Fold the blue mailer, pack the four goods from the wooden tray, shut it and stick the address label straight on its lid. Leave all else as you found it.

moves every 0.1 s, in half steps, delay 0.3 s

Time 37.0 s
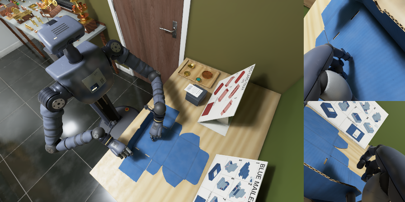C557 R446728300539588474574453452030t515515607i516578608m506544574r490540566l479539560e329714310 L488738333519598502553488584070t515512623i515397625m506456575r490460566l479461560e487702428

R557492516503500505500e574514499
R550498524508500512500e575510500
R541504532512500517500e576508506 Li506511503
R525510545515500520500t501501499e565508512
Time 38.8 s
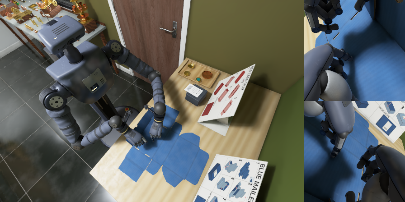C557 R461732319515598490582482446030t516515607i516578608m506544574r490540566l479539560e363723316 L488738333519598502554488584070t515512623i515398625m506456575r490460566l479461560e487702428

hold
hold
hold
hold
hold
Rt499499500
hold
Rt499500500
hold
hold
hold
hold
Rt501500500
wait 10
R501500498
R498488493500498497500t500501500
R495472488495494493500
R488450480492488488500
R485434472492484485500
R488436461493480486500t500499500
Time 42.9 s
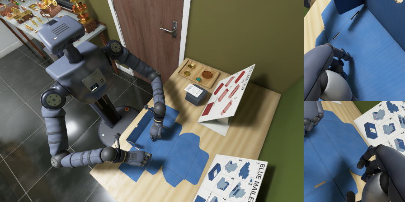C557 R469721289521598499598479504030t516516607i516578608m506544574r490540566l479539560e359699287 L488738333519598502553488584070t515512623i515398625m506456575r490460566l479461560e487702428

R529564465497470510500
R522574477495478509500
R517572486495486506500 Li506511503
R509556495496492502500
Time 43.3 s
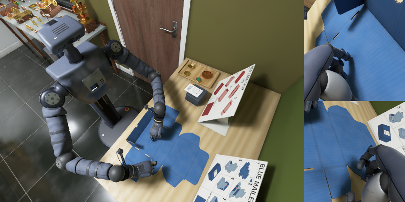C557 R475728278513599503595487528030t516516607i516578608m506544574r490540566l479539560e371694285 L488738333519598502553488584070t515512623i515398625m506456575r490460566l479461560e487702428

R507534501
R506518508
R511506515
R511506515
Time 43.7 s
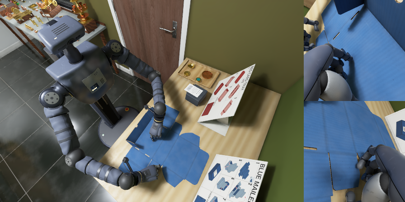C557 R478742275508600502591492540030t516516607i516578608m506544574r490540566l479539560e380695289 L488738333519598502554488584070t515512623i515397625m506456575r490460566l479461560e487702428

R510504513
R511498512504500498500
R508490509509500495500t503502500
R506484505519500490500 L502528510
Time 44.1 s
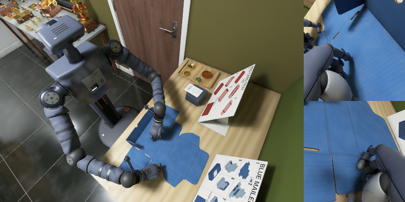C557 R480744277508600501591492540031t515515607i516578608m506544574r490540566l479539560e381696289 L488738333519598502553488584070t515512623i515398625m506456575r490460566l479461560e487702428

R505482504527500483500t504503499
R504486501532500480500t504503498
R504490501532500480500t504503498 Li504508502
R503492503532500480500t504503498
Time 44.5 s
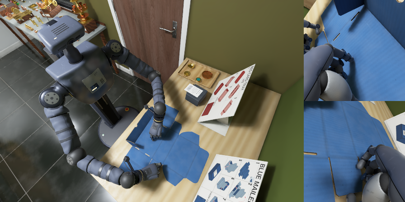C557 R480742278512599508591486540032t514514608i516578608m506544574r490540566l479539560e381697290 L488738333519598502554488583069t515512623i517400626m506456575r490460566l479461560e487702428

R503494503532502480500
R502496501532502480500
R503494503532500480500 Li503506501
R506480508530500483500 L502530507
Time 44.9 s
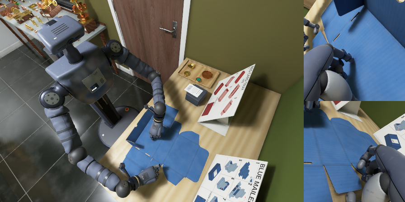C557 R481738278527592529587464534029t515516607i516578608m506544574r490540566l479539560e381699292 L488738334519598502554488583068t515512623i517402626m506456575r490460566l479461560e487702428

R513464516526500485500t503499500 Li502505501
R518462523523500485500
R521464528521500487500
R524472533518500491500t502498500
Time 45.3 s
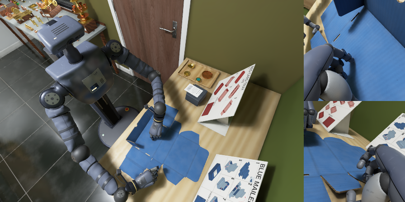C557 R481734278539578549580445524028t516518606i516578608m506544574r490540566l479539560e384701294 L487738334519598502554488583068t515512623i517402626m506456575r490460566l479461560e487702428

R526478537 Li502506501
R529492537493500505500t501497501
R531504538480500515500t500497501e494498495
R529510534472500518500t499497500
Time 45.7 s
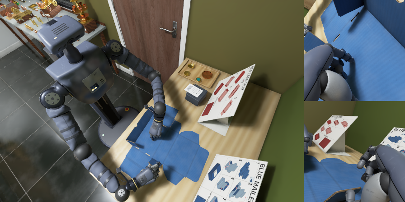C557 R485725284546566559574435515028t518518606i516578608m506544574r490540566l479539560e385703297 L487738334519598502554488583068t515512623i516402626m506456575r490460566l479461560e487702428

R527512530468502520500t498499500 Li501507502
R527518530469502521500
R524522530469500521500t498500500
R524528528469500521500
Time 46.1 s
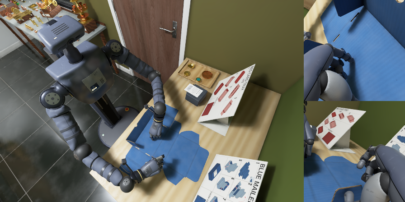C557 R490725292540577550579444523031t518515607i516578608m506544574r490540566l479539560e385703297 L487738334519598502555488583068t515512623i516402625m506456575r490460566l479461560e487701428

R522530526471500520500
R521534525471500520500t499500499
R519538524471500520500 Li502506501
R517538520474500515500t500501499
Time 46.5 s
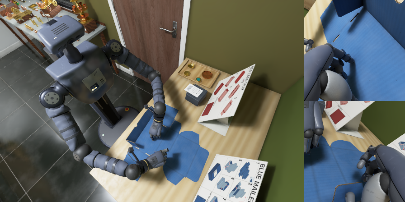C557 R494730298526592530587464534031t516515607i516578608m506544574r490540566l479539560e387700295 L487738334519598502555488583068t515512623i515402626m506456575r490460566l479461560e487701428

R514534514483500512500 Li502505501
R509522505492500506500
hold
Li502506502
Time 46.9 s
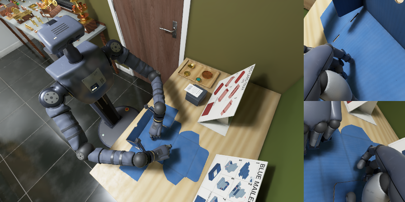C557 R497737303513599509591484539030t515516607i516578608m506544574r490540566l479539560e393697296 L487738334519598502555488583068t515512623i515402626m506456575r490460566l479461560e487701428

R503504497500500500500
Rt500499500
hold
Li502505501
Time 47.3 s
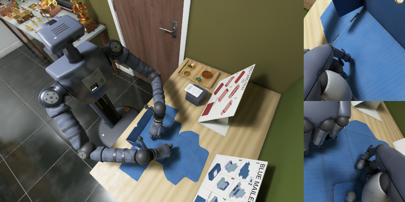C557 R498739304511599506591488540029t516517607i516578608m506544574r490540566l479539560e394697297 L487738334519598502555488583068t515512623i515402626m506456575r490460566l479461560e487701428

Li502504501
Li502503500
Li503502500
R503506497 Li503502500
hold
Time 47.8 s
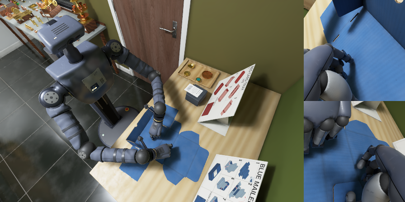C557 R498739304511599505591488540030t516516607i516578608m506544574r490540566l479539560e394697297 L487738334519598502555488583068t515512623i515402626m506456575r490460566l479461560e487701428

R503506497t501499500
Li502505502
Li502506502
hold
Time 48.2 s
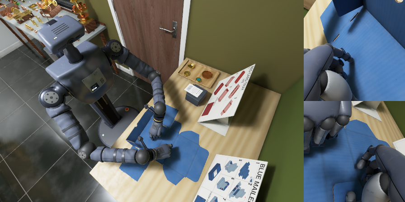C557 R498740304511599505591488540030t516516607i516578608m506544574r490540566l479539560e394697297 L487738334519598502555488583069t515512623i516401625m506456575r490460566l479461560e487701428

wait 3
Li502506501
hold
Rt499500500
L503528505i502506502
Li502507502
hold
hold
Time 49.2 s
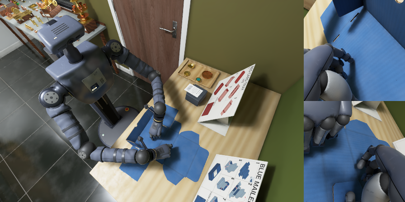C557 R498740304511599505591488540030t516516607i516578608m506544574r490540566l479539560e394697297 L487738334519598502555488583068t515512623i516402625m506456575r490460566l479461560e487701428

hold
Li502506501
hold
Rt501500500
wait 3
Rt500501500
hold
hold
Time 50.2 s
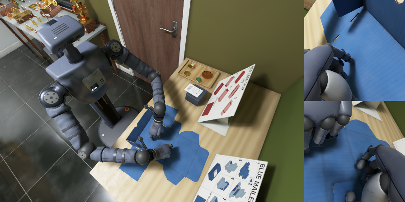C557 R498740304511599505591488540030t516516607i516578608m506544574r490540566l479539560e394697297 L487738334519598502555488583068t515512623i515402626m506456575r490460566l479461560e487701428

hold
hold
Rt500499500
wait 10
R498490490503500500500
R491476480505500497500 Li503507502
R481454466509500495500
R471440457511500493500 L503526505
R457436454507498495500 L504516501512496495500
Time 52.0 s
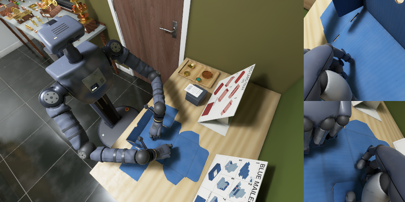C557 R498739304511599506591488540030t516516607i516578608m506544574r490540566l479539560e394697296 L487738334519598502555488583068t515512623i515402625m506456575r490460566l479461560e487701428

R448444462500494500500t499497504i499504505 L505500497511494496500t500491502i501509502
R456456490491484505500t500493511i499511516 L508472499508494496500t500484501i499512497
R466468522482476509500t499484516i499520516 L514444509504492498500t500485499i498509495
R474474541480472509500t496477512i500521509 L518444531496482502500t500489495i499504491
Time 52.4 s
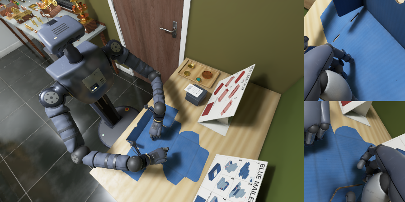C557 R491727296515598512590481539030t516516607i516578608m506544574r490540566l479539560e386695291 L487738334519598503554487583068t515512623i516402626m506456575r490460566l479461560e487701427

R479476545480470509500t501481505i501513501 L521466553489472507500t500491489i500508483
R478480542481472510500t502490500i501506499 L521484559487470510500t501489484i500505489
R478480542481472510500t501495499 L522492558485468511500t500495491i500502493
R478484542480472509500e516476493 L522496558485468511500t500496493i500501497
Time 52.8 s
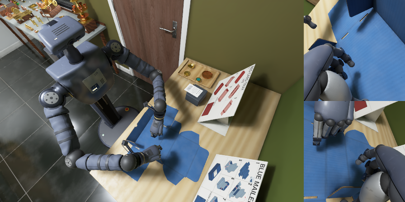C557 R483719297510599503583490554057t514499623i515599625m506544574r490540566l479539560e383691286 L490729336519598506547486587044t515495623i515415621m506456575r490460566l479461560e490699429

R480492546480472509500 L523496560484468510500t499497500i500505498m500500499l500500499
R482514553482474509500 L523496560484468510500t500498497i500501498l500500499
R488538558486478507500 L521498559487468510500t500495499i501505498m500500499r500500499
R497564550492488504500 L516500555485468508500t501501498i500498499m500501500r500499500l500500501
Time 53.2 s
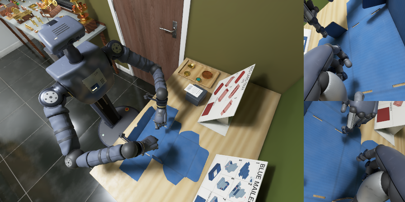C557 R478714306504599488570506571072t515488623i516605624m506544574r490540566l479539560e386686285 L494726349510599498525499597032t516486609i516421609m506456575r490460566l479461560e489702447

R505578541t501500500 L510502550485468506500i500498500m500500501
R505576525500498500500 L501506545487468503500t500502500r500500501
R501566514 L497508541487466500500
R497556503500500500500 L491508536486466498500
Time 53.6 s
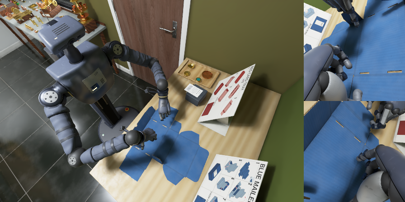C557 R475722317501598478557517580072t515487623i516605624m506544574r490540566l479539560e389688287 L499725361505599488500512599026t516482607i516425607m506456574r490460565l479461559e484703465

R497546495 L487510534487466497500
R495536491 L484512531488466495500
R492536488 L481514529489466494500
R495536491i500499500 L483518527489466494500
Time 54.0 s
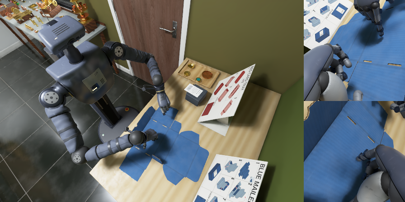C557 R476736321501598478557518580072t516487623i516605624m506544574r490540566l479539560e389694291 L498727370508597479476523594030t516484607i516422607m506456575r490460566l478461560e474704479

R499532494i501497501 L484518526489466494500
Ri501495502 L484518526489466494500
L484516526489466494500
Ri502494502 L485516524489466494500e387530489
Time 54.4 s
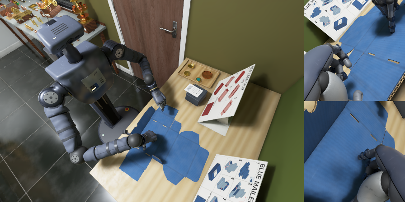C557 R475739320505598481557513581074t516487623i514609622m506544574r490540566l479539560e386696291 L494729377518595473454532583030t516484607i516422607m506456575r490460566l478461560e458711486

Ri502494502 L486516523492466494500e386522483
L489512517494474495500e408514483
Ri502493502 L494510511495484496500e436506486
R499530494 L500506503498492499500
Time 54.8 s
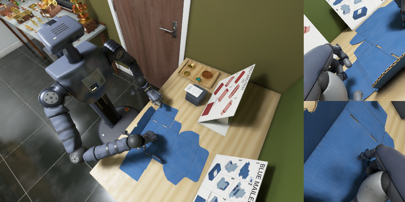C557 R475739320506598482557512582074t515487623i514608622m506544574r490540566l479539560e385696291 L490732383530591471436541565030t516484607i516422607m506456575r490460566l478461560e434718486

Ri502492503 L504504498
Ri502490503
Ri502488504
Ri502486504
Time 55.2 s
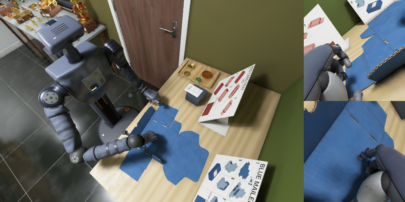C557 R475739320506598482557511582074t515487623i515608622m506544574r490540566l479539560e385696291 L488733386536589472429546554030t516484607i516422607m506456575r490460566l478461560e419720483

Ri503485504
Ri503484504 L507504498
L508504496
hold
hold
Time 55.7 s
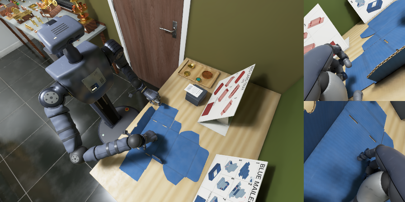C557 R475739320506598483557511582073t515487623i515606623m506544574r490540566l479539560e385696291 L488733386536589472429546554030t516484607i516422607m506456575r490460566l478461560e419720482

hold
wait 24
L495502488500498500500
L485502477500494500500
Ri503486504 L474502465498488499500
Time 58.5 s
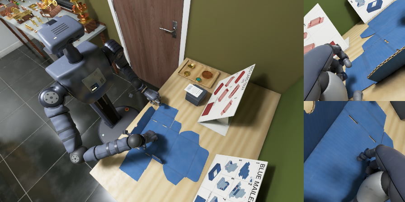C557 R476739321506598483557511582073t515487623i515606623m506544574r490540566l479539560e386696291 L488733386536589472429546554030t516484607i516422607m506456575r490460566l478461560e420720482

L471500457498486499500e452518442
L489490457500490500500e503520453
L516478459500496500500e550522461
L530474460500498500500e568522463
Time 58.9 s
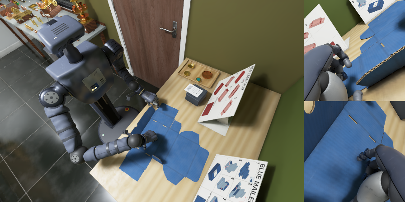C557 R476739321506598483557511582073t515487623i515606623m506544574r490540566l479539560e386696291 L484734380538589474426546549030t516484607i516422607m506456575r490460566l478461560e413723475

L533474457e563518456
L527476452e567514454
L519480446e565510450
L516486443502500504500e568506447
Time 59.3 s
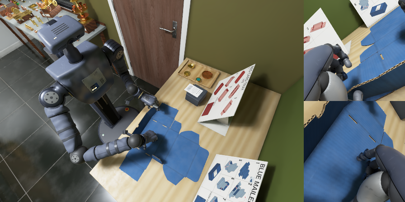C557 R476738321506598483557511581072t515487623i515605624m506544574r490540566l479539560e385696291 L486728372540588475425547546030t516484607i516422607m506456575r490460566l478461560e419727466

L513490441504500508500t501500499e573500444
L506498440508500512500e570496438
L496506442512500517500t502500499e558494434
L480516449512500523500e549492442
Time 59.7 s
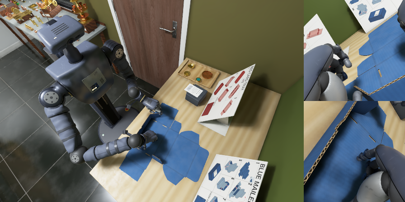C557 R476738321506598482557511581072t515487623i515606624m506544574r490540566l479539560e386696291 L490724361539589476424545546030t515484607i516422607m506456575r490460566l478461560e433730455

L468524458512500523500t507500499e544490453
L459534471512500520500e539490472
L459536484510498516500t507501500e533490488
Ri506493502 L467532496507498514500e525490498
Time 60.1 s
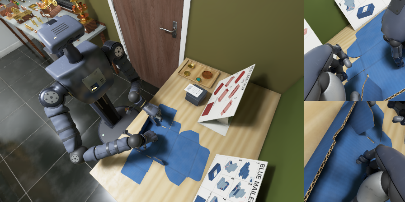C557 R476738320506598482557511581069t515487623i513598625m506544574r490540566l479539560e386696291 L487726351527595484419531550029t510483606i516422607m506456575r490460566l478461560e447728442

L479524501505498509500t502502500e510496501
R494534498 L492514501
Ri507493502 Lt500502500
Lt499501500
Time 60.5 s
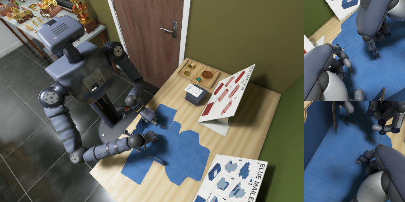C557 R476738320506598482558511581069t515487623i514599625m506544574r490540566l479539560e385696291 L478732349516598490416519552029t519483607i516422607m506456575r490460566l478461560e455726438

Lt498501500
Ri507493502
Ri507493502 Lt498501499
hold
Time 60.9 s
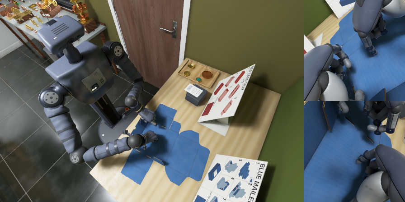C557 R476738320506598482558511581069t515487623i514599625m506544574r490540566l479539560e385696291 L477733349515598491416518551030t519484607i516422607m506456575r490460566l478461560e455726438

Lt499501499
R493534496i508493502 L503502497t499501499
hold
hold
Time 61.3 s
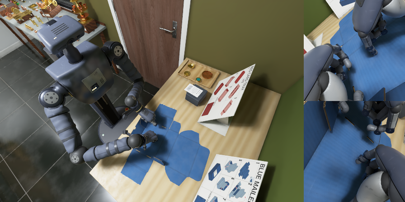C557 R476738320506598482558511581069t515487623i514598625m506544574r490540566l479539560e386696291 L477733349515598491416518551030t517484607i516422607m506456575r490460566l478461560e455726438

hold
hold
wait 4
Lt500501500
hold
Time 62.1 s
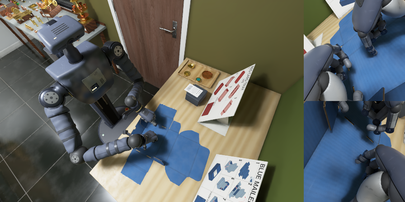C557 R476738320506598482558511581069t515487623i515599626m506544574r490540566l479539560e386696291 L477733349515598491416518551030t516484607i516422607m506456575r490460566l478461560e455726438

hold
L501504498
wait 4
Lt500500499
hold
hold
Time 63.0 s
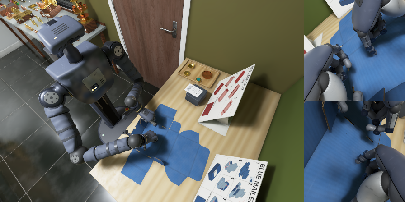C557 R476738320506598482558511581069t515487623i515599626m506544574r490540566l479539560e386696291 L477733349515598491416518551030t516484607i516422607m506456575r490460566l478461560e454726438

hold
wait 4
L505486504497502497500t501501500
L506466508495506493500
L506440515493508486500
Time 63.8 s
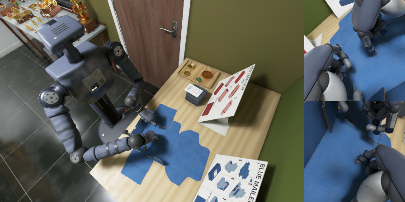C557 R476738320506598482558511581069t515487623i515599626m506544574r490540566l479539560e386696291 L477733349515598491416518551030t516484607i516422607m506456575r490460566l478461560e454726438

L512426520488510483500
L533440517492520488500
L556468510499530494500
L570496504504534501500e567462553
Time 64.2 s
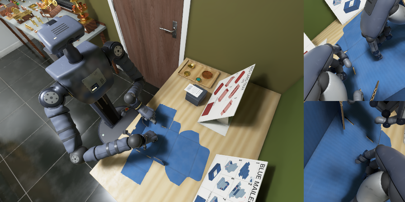C557 R476738320506598482558511581069t515487623i516599626m506544574r490540566l479539560e386696291 L478725351520597486419524554030t516484607i516422607m506456575r490460566l478461560e457725440

Ri506492502 L575514500507536504500
L578520497508536506500
L578520497509536508500
L578520497509536508500
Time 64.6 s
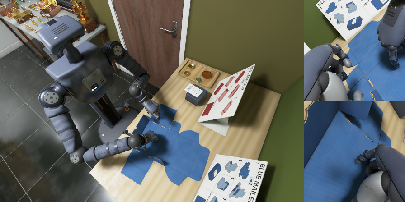C557 R476738320506598482558511580069t515487623i516599626m506544574r490540566l479539560e386696291 L487717353522595480433530568030t516484607i516422607m506456575r490460566l478461560e468719449

L578522497508536506500
L577526499508536506500
L575530497508536506500
L568544494511534506500
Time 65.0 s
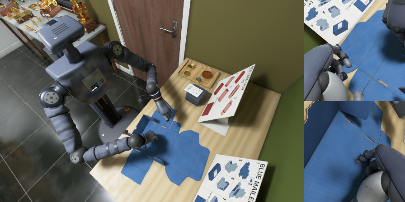C557 R476738320506598482558511581069t515487623i515599626m506544574r490540566l479539560e386696291 L503721353513598482453522586030t517484607i516422607m506456575r490460566l478461560e480709457

L560562490512532505500
L541576488510528501500
L526580488508520499500
L510566491506510499500
